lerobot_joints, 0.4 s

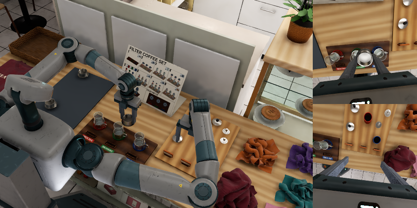R joints 105 85 -88 116 -81 105 -148, 428 -522 236, 0 0 -100, 0 -100 0, 128. L joints 103 -4 -96 97 102 -82 99, 467 -157 173, 0 1 -100, 1 -100 -1, 57. Torso joints 650. Base. Camera -382 -718 1381, 61 29 -73, 46 -89 3
{"right_j1.pos": 105.4, "right_j2.pos": 85.4, "right_j3.pos": -87.6, "right_j4.pos": 116.3, "right_j5.pos": -80.9, "right_j6.pos": 105.3, "right_j7.pos": -147.9, "right_grip.pos": 100, "left_j1.pos": 102.8, "left_j2.pos": -3.7, "left_j3.pos": -96.2, "left_j4.pos": 97.1, "left_j5.pos": 102.1, "left_j6.pos": -81.9, "left_j7.pos": 99.5, "left_grip.pos": 45, "t1.pos": 650.1, "forward.pos": 0.0, "left.pos": 0.0, "turn_left.pos": 0.0}

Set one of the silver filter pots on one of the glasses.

{"right_j1.pos": 105.5, "right_j2.pos": 85.3, "right_j3.pos": -87.6, "right_j4.pos": 116.3, "right_j5.pos": -80.8, "right_j6.pos": 105.4, "right_j7.pos": -147.7, "right_grip.pos": 100, "left_j1.pos": 101.9, "left_j2.pos": -14.3, "left_j3.pos": -97.1, "left_j4.pos": 88.1, "left_j5.pos": 101.9, "left_j6.pos": -80.4, "left_j7.pos": 100.9, "left_grip.pos": 42, "t1.pos": 649.4, "forward.pos": -0.1, "left.pos": -0.1, "turn_left.pos": 0.0}
